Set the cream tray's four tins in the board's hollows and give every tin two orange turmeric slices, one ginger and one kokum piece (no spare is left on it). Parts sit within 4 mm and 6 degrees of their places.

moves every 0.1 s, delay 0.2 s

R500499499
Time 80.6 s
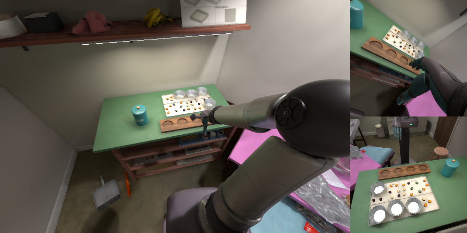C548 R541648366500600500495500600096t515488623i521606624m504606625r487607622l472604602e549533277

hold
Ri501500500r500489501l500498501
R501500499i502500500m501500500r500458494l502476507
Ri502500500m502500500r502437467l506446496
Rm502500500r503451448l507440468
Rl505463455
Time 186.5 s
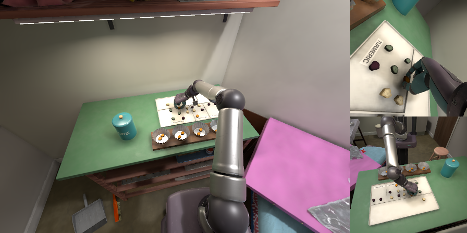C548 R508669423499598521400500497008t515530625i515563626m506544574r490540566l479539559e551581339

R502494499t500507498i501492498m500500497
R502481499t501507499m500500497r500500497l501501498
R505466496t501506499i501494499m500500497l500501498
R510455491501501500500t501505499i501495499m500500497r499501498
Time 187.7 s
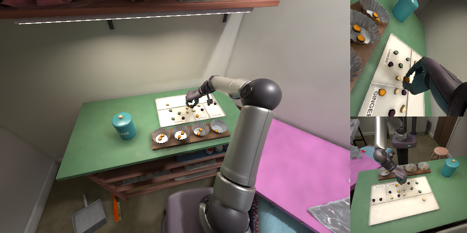C548 R529651408502598521400500509007t515530624i516561626m507544568r490541560l479540555e562558320

R566495448500512500500t501506499e517478456
R565497449500511500500i500494498r500501499e514481459
R558503454500510500500t502507498m500500499l500500499
R546513464499508500500i501494498
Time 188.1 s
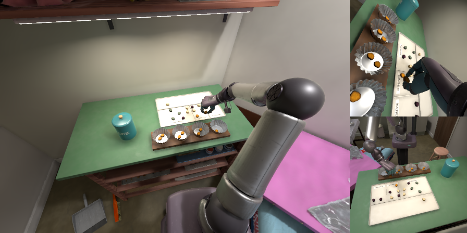C548 R551649391505598521403500522007t515530624i516561626m507544568r490541560l479540555e569549305

R530523476t501505499i501495499
R516529486499503500500t500504499
R507531493t500505499m500500501l501500501
R502528497i500496499r500500501
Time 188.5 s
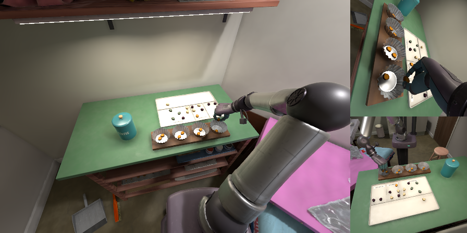C548 R568652379506598520405500532006t516531624i516561626m507544567r490542560l478540554e574547297

R500524499
R500520499
R500515499
R500511499
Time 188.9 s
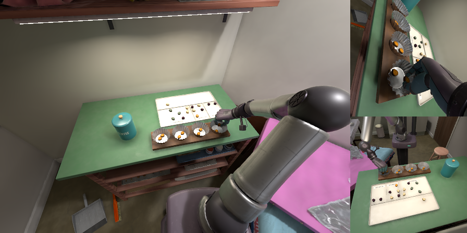C548 R569662378507598519406500533007t515531624i515561626m507544568r490542560l479540555e578551299

R499506499t500502499i500497499
Rt500499500i500499500
Rt500498500i500502500
Rt500496500i499504500
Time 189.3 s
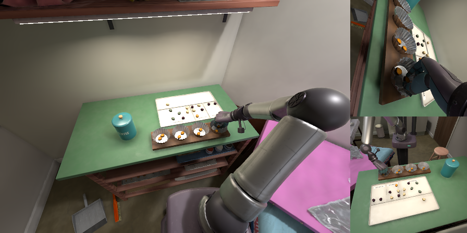C548 R570666378507598519406500533007t515531624i515561626m507544568r490542561l479540555e580553301

R500500499t500495500i499507499m500500502r500499501l500500501
Rt500497500i500505499r500499503l500500502
Rt500501500m500500502r500498503
Ri501500500m500500502r500499503l500500502
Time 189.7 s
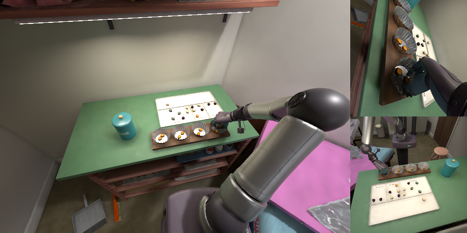C548 R569666378507598519406500533012t515527624i515564626m507544568r490542561l479540555e580553301

Rt500501500i500499500m500500502r500500502l500500502
Rm499500502r500500502
Rm499500502
Rm500500502r500500501l500499501
hold
Rm500500502
